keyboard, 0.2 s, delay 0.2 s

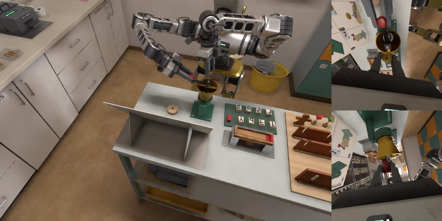R 102 616 695, 83 48 -28, 32 0 95, 23. L 179 565 677, 16 98 -12, 60 0 80, 27. Base. Camera 1713, -2 78 63, 100 2 0

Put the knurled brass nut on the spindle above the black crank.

R> x23 L> x27
